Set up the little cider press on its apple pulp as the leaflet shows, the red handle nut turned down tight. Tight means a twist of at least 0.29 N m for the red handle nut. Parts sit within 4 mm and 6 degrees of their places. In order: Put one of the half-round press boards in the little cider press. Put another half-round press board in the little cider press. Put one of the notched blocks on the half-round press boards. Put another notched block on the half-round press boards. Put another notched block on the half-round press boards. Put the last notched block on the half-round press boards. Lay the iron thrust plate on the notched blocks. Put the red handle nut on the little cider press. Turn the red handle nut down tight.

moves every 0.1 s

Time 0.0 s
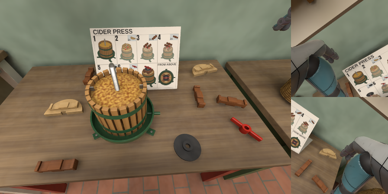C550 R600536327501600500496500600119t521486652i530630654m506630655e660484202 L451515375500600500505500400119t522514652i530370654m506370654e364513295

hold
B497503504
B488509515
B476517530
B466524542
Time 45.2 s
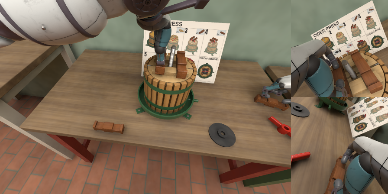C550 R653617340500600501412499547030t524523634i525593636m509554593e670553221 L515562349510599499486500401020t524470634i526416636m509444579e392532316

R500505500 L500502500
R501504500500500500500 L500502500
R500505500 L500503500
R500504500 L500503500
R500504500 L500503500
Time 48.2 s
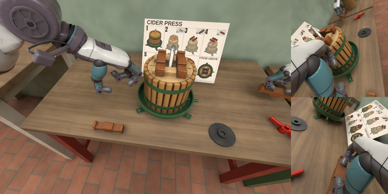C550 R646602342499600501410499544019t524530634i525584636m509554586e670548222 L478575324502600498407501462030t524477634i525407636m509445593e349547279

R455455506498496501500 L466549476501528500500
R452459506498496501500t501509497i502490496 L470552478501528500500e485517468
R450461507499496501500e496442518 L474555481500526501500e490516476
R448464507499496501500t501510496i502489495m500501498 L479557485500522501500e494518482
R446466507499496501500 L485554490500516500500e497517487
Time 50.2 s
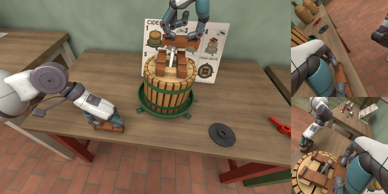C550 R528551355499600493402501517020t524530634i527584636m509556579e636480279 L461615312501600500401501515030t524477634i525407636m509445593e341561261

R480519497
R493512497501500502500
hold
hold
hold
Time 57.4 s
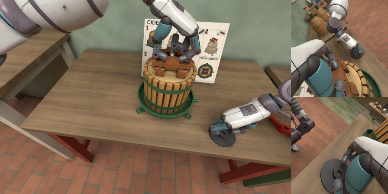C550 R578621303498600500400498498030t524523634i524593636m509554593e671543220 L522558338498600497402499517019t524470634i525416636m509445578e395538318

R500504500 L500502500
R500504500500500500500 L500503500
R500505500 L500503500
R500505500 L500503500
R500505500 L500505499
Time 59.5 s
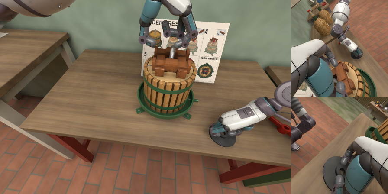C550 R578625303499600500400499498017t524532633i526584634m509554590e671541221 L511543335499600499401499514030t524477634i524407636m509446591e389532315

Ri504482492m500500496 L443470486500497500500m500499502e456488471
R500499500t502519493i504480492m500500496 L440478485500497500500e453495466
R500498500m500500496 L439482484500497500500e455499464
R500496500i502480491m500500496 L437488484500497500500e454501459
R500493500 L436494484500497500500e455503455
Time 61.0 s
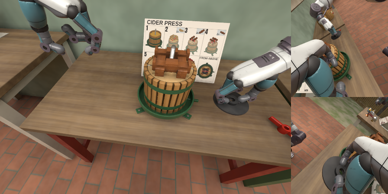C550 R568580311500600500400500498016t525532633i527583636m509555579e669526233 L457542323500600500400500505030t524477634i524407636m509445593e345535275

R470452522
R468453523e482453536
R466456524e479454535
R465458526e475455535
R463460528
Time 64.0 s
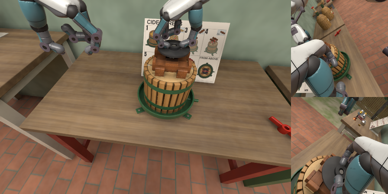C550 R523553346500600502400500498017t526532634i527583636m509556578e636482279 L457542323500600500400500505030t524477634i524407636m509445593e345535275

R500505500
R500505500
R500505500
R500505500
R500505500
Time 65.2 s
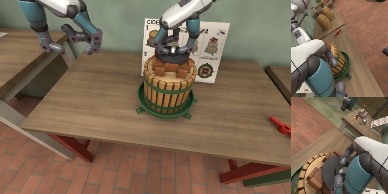C550 R523558346501600502400501498017t526532634i527583636m509556578e636483281 L457542323500600500400500505030t524477634i524407636m509445593e345535275

R500502500t501515494i501485493
R500501500t500505498i500495498
Rt500499500i501500500
R500500500i501501500
R500499500t500499500
R500497500t500499500i500501500
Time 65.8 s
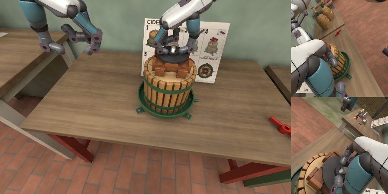C550 R523558346501600502400501498020t526531634i527585636m509556578e636483281 L457542323500600500400500505030t524477634i524407636m509445593e345535275

R500494500t500497500i500503500
R503486499t500493500i499507500m500499504
R508478498t499493501i498508500m500498509
R525477493i498505500m500498509
R543484487t498499500m500500508
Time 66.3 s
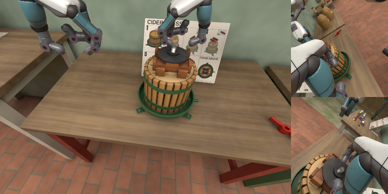C550 R530549344500600502400501498030t525523635i525593636m509554587e640483276 L457542323500600500400500505030t524477634i524407636m509445593e346535275

R557495483i499500500m500500506
R561506482
R561514482499500500500
R559517483499501500500
R558521482
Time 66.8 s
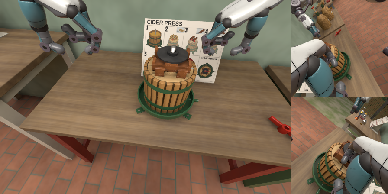C550 R557553335499600502400499499030t524523634i524593636m509554592e658499254 L457542323500600500400500505030t524477634i524407636m509445593e345535275

R558523483
R558525483m500500501
R557526483
R556528483
R555529483498500499500
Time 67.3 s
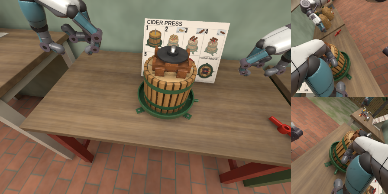C550 R586565325498600502400498499030t524523634i524593636m509554593e669524233 L457542323500600500400500505030t524477634i524407636m509445593e345535275

R555531483
R555532484
R553534484
R552535484e499538470
R551537484e497534472
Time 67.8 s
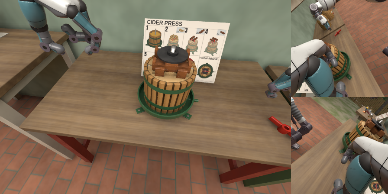C550 R616584316498600501400498499030t524523634i524593636m509554593e670548215 L457542323500600500400500505030t524477634i524407636m509445593e345535275

R550538485499501499500e496530473
R548541486e495527477
R546544486e495522479
R541548487e496515482
R535549489 L500500500
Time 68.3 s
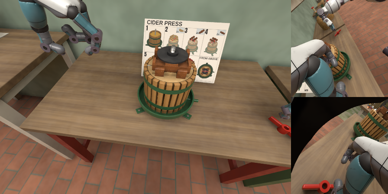C550 R639606308497600501400497500030t524523634i524593636m509554593e667562203 L457542323500600500400500505030t524477634i524407636m509445593e345535275

R523543493
R513534496
R505519499
hold
hold
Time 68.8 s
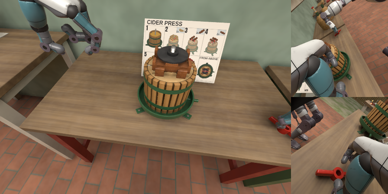C550 R644618307498600500400498500030t524523634i524593636m509554593e667565200 L457542323500600500400500505030t524477634i524407636m509445593e345535275

hold
R500501501
R500503502500500499500
R500508501
R500513500
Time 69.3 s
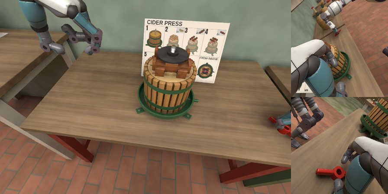C550 R644620307500600500400500500030t524523634i524593636m509554593e667564201 L457542323500600500400500505030t524477634i524407636m509445593e345535275

R500514500
R500511500
R500508500
R500505500
hold
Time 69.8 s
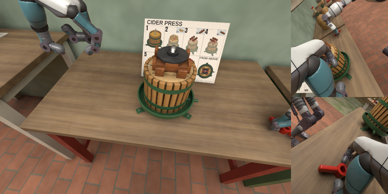C550 R644624307499600500400499500030t524523634i524593636m509554593e667565201 L457542323500600500400500505030t524477634i524407636m509445593e345535275

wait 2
Rt500503499i500497499
Rt500505499i500495499
hold
Rt500504500i500495500
Rt500503500i500495500
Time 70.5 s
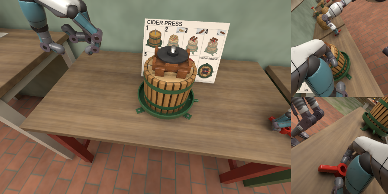C550 R644624307500600501400500500023t524528633i525588635m509554593e667565201 L457542323500600500400500505030t524477634i524407636m509445593e345535275

Rt500503500i500495500
Rt500503500i500495500
Rt500503500i500495500
Rt500503500i500501500
Rt500501499i500497499m500500499
Rt501506497i502492496m500500497
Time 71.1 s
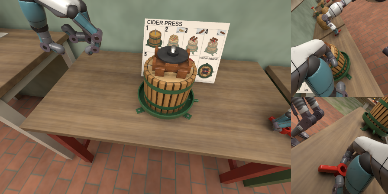C550 R644624307500600501400500500016t524532633i525583635m509554593e667565201 L457542323500600500400500505030t524477634i524407636m509445593e345535275

Rt501510496i502487495m500499496
Rt501512496i502487495m500500496
R500498500t501513496i502486495m500500496
R500496500m500500496
R500495500t501511496i502488495m500500496
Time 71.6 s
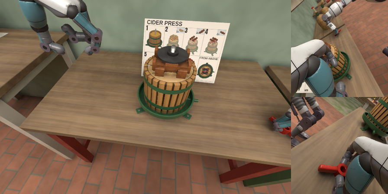C550 R644624307499600500400499500014t524533633i526581636m509554586e666565201 L457542323500600500400500505030t524477634i524407636m509445593e345535275

R499488501m500500496
R497477501m500500496
R490464503t501512496i502486494m500500496e502492504
R479453506499500500500i503486493m500501497e504486509
R469448510
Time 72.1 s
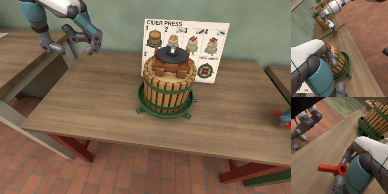C550 R640611309500600500400500500014t524534633i526581636m509554580e667563202 L457542323500600500400500505030t524477634i524407636m509445593e345535275

R462449513m500502499
R457453514
R454455514
R452458515
R450459516
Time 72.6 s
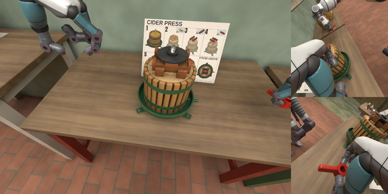C550 R620588315500600500400500500015t524534633i526581636m509556579e670550214 L457542323499600500400499505030t524477634i524407636m509445593e345535275

R449461516
R448462516501499501500
R447464517
R447465517
R446466517e489452536
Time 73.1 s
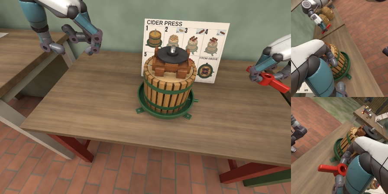C550 R591568325501600500400501499015t524534633i526581636m509556579e669525232 L457542323499600500400499505030t524477634i524407636m509445593e345535275

R445467517
R444469518
R443470519
R443472518
R442473518
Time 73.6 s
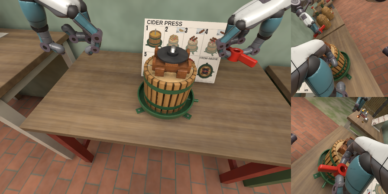C550 R563552334501600499400501499015t524534633i527581636m509556579e659499252 L457542323499600500400499505030t524477634i524407636m509445593e345535275

R441476519
R440479519
R440484519501499502500
R440491519
R449502517
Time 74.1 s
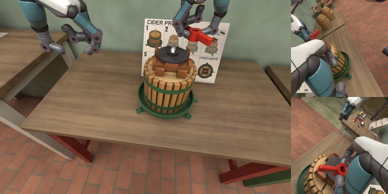C550 R535543343500600500400500498015t524534633i527581636m509556579e640481273 L457542323499600500400499505030t524477634i524407636m509445593e346535275

R466514512
R484518506
R496510503
R500502501
hold
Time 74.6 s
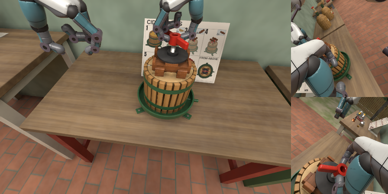C550 R523548347500600500400500499015t524534633i527581636m509556579e634479280 L457542323499600500400499505030t524477634i524407636m509445593e345535275

R500499500500500500500
hold
hold
R501501500500500501500
R501503499501500502500
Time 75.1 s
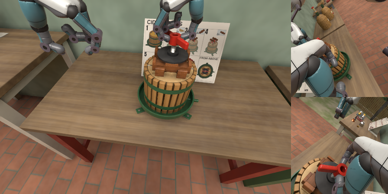C550 R523548347499600500400499499015t524534633i527581636m509556579e635480280 L457542323500600500400500505030t524477634i524407636m509445593e345535275

R502504498
R501503499
R500502500
R499503500
R500503500
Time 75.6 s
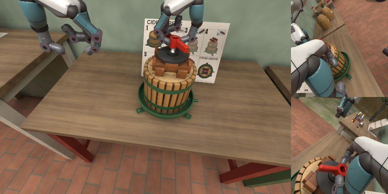C550 R523551347498600501400498498015t524534633i527581636m509556579e636481279 L457542323500600500400500505030t524477634i524407636m509445593e345535275

R501503500
R501503500
R500503500
R500502500500504500500
R501502500500511500500
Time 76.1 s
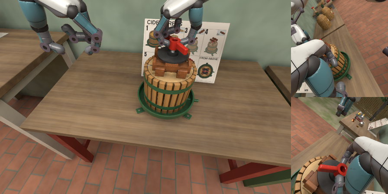C550 R523552347498600501400498499015t524534633i527581635m509556579e636481279 L457542323500600500400500505030t524477634i524407636m509445593e345535275

R501502500500517500500
R500502500500519500500
R500500500500498500500
R500501500500491500500
hold
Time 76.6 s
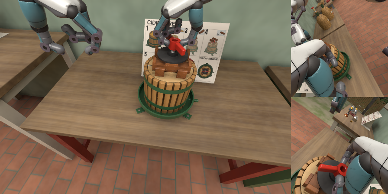C550 R523552347498600501401498511015t525534633i527581635m509556579e637480277 L457542323500600500400500505030t524477634i524407636m509445593e345535275

hold
hold
hold
R500501500500502500500t501510496i501488495
Rt500504499i500495499
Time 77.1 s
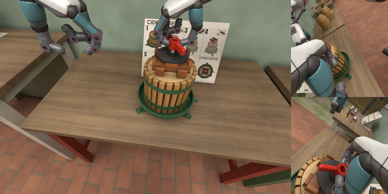C550 R523552347498600501401498512015t525534633i526581635m509556579e637479277 L457542323500600500400500505030t524477634i524407636m509445593e345535275

R500500500t500499500i501500500
R500498501i501501500
R500496501t500499500
R500492500t500499499i500500499
R500484500t500497500i500502499
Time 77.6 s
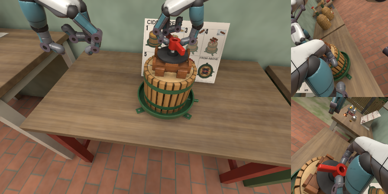C550 R523550347498600501401498513018t525532633i527583636m509556579e637479276 L457542323500600500400500505030t524477634i524407636m509445593e345535275

R502475501500500499500t500493500i499507499m500499503
R510468505499500494500t499491502i497511500m500498508
R518466509498500490500t499494501i498508501m500498509
R518478509498500489500i499503501m500500508
R514492508498500490500m500500506
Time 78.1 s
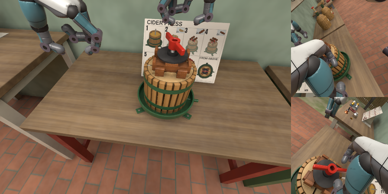C550 R530536350508600500401508513031t524523634i524594636m509554589e634472274 L457542323500600500400500505030t524477634i524407636m509445593e345535275

R509501505499500493500t500501500
hold
hold
hold
hold
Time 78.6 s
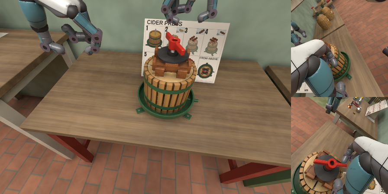C550 R532536351514599499402514513030t524524634i524593636m509554592e631470275 L457542323500600500400500505030t524477634i524407636m509445593e345535275

hold
Rt516508503i500509503m499501507
Rt546531500i501534509m498513538
Rt560556486i506565497m496565561
Rt545573467i509563485m498618534
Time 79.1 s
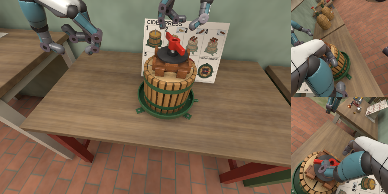C550 R532537351514599499402514513035t582564630i527647641m506594651e631470275 L457542323500600500400500505030t524477634i524407636m509445593e345535275

Rt506573457i510539481m500612494
Rt485550467i508514489
Rt492521481i505509492
Rt495504499i503501500m500499502
Rt496491513i502488511m500441525
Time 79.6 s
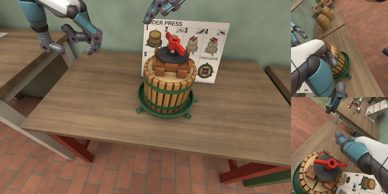C550 R532536351514599499402514513032t580624593i538673625m506679636e631470275 L457542323500600500400500505030t524477634i524407636m509445593e345535275

Rt485482522i503473522m501382500
Rt473476521i502469521m501384448
Rt471481512i501477513m500434430
Rt480491505i500487506m500484456
Rt493496500
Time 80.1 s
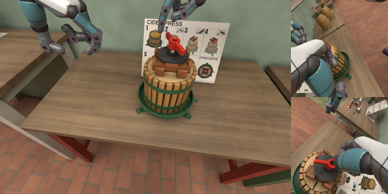C550 R532537351514599499402514513000t546599617i540638649m507549589e631470275 L457542323500600500400500505030t524477634i524407636m509445593e345535275

Rt500497501m501500492
R500501500t500497500m500501494
R500505502499499500500
R501511503499498500500
R501517505m500500499
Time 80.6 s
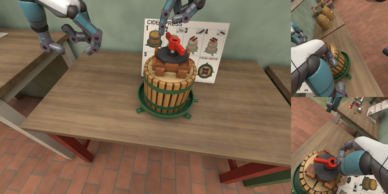C550 R532539352514599498402514511000t544595617i540636650m507550581e631471276 L457542323500600500400500505030t524477634i524407636m509445593e345535275

R502519506
R504515508
R506510511
R511506514
R517503516
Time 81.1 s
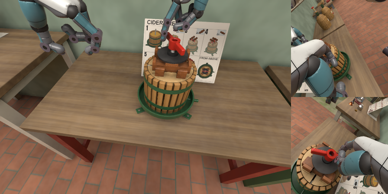C550 R536545357514599498402514511000t544595617i540636650m507550580e632474279 L457542323500600500400500505030t524477634i524407636m509445593e346535275

R528501513
R538500506
R541500493
R536500480
R523500468i499498501
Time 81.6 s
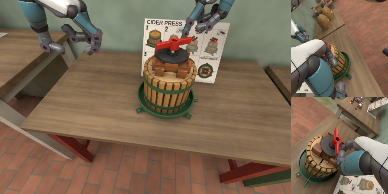C550 R553546354514599498402514511000t544595617i540637649m507550580e641481271 L457542323500600500400500505030t524477634i524407636m509445593e345535275

R510500461
R493500460i500498500
R480500465
R468500476i502500500
R460500489
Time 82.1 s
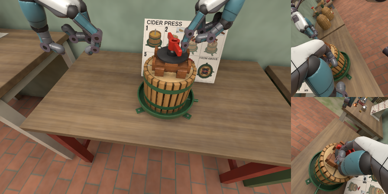C550 R545546338515599499402515511000t544595617i539634650m507550580e646481263 L457542323500600500400500505030t524477634i524407636m509445593e345535275

R459500506
R464501520i501502499
R476501532i501503499
R489501539i500503498
R506501540i499503499
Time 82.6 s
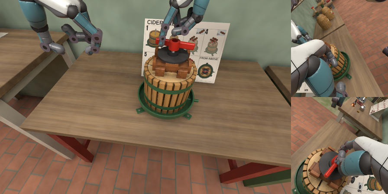C550 R533546349515599498402515510000t544595617i542636650m507550580e634474277 L457542323499600500400499505030t524477634i524407636m509445593e346535275

R520501536i499502499
R533501524
R540501511i498499500
R541500495i498498501
R536499481
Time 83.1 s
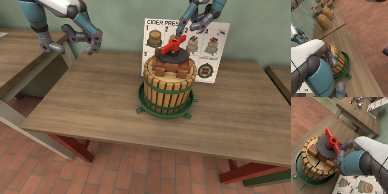C550 R550546357514599498402514511000t544595617i539639648m507550580e639481275 L457542323500600500400500505030t524477634i524407636m509445593e345535275

R524500468i500497501
R511500461i500497501
R495500460i501497501
R481500464i501498501
R468500475
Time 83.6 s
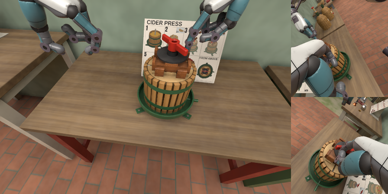C550 R549547339514599499402514511000t544595617i539634650m507550580e648484262 L457542323500600500400500505030t524477634i524407636m509445593e345535275

R460500489i502500500
R459500505i502502500
R463501519
R475501532i500503499
R488501539i500503499
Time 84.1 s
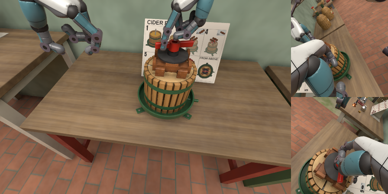C550 R533547347515599498402515510000t544595617i541635650m507550580e636476274 L457542323499600500400499505030t524477634i524407636m509445593e346535275

R505501540i499503499
R520501535
R533501525i498502499
R540501512i498500500
R540501496i499500500e523510479
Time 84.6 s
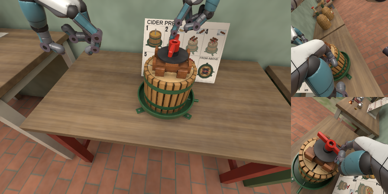C550 R546547359514599498402514511000t544595617i540640648m507550580e637480278 L457542323500600500400500505030t524477634i524407636m509445593e345535275

R536501481i499498501e526508472
R525499469
R513500461i500497501
R496500460
R481500464i502498500
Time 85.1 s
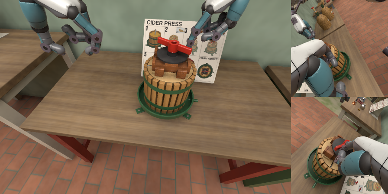C550 R553548342514599499402514511000t544595617i539637650m507550580e648485264 L457542323500600500400500505030t524477634i524407636m509445593e345535275

R468499475i502498500
R460500488
R459500504
R463501518i501501500
R474501531
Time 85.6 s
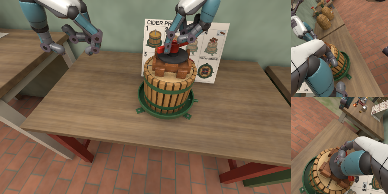C550 R534548342515599498402515511000t544595617i541634650m507550580e639477271 L457542323499600500400499505030t524477634i524407636m509445593e346535275

R487501538
R505501540i499503499
R519501537
R532501526
R539501513
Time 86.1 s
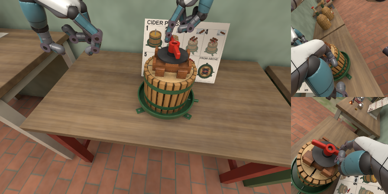C550 R542548359514599498402514510000t544595617i541638649m507550580e634479279 L457542323500600500400500505030t524477634i524407636m509445593e346535275

R541501496
R537500482i499498501
R526500469
R513499462
R496500460500500499500i500498501
